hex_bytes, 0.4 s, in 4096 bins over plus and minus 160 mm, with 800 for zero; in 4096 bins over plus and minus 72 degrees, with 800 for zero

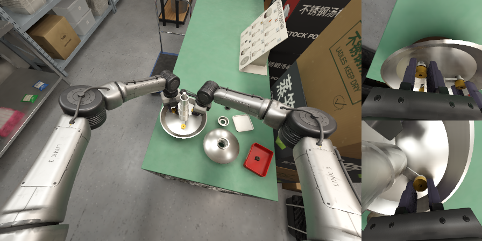R 82 628 357, -18 98 6, 25 -1 97, 23. L -41 628 375, 5 98 -19, 96 0 27, 23. Base. Camera 716, 0 90 43, 100 0 0

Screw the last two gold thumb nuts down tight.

8097D28047AD7FD9CCFFF7FA83480184E8069D0FFF800800800
